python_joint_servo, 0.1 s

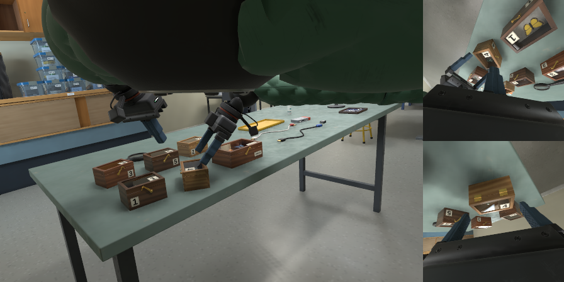R joints 81 0 -77 47 88 -55 -23, 1049 253 84, 28 58 -77, -90 43 0, 110. L joints 95 39 -97 55 120 -75 -50, 1045 370 156, 13 -46 -88, 89 45 -10, 0. Torso joints 568. Camera 423 628 298, 81 -53 -24, -57 -82 -9
right.servo_j([1.410, -0.001, -1.343, 0.827, 1.543, -0.959, -0.405])
right.gripper.move(0.110)
left.servo_j([1.665, 0.685, -1.694, 0.952, 2.101, -1.301, -0.877])
left.gripper.move(0.000)
torso.move(0.568)

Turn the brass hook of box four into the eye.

right.servo_j([1.449, 0.033, -1.352, 0.881, 1.567, -0.984, -0.372])
left.servo_j([1.665, 0.684, -1.693, 0.950, 2.101, -1.302, -0.878])
torso.move(0.567)
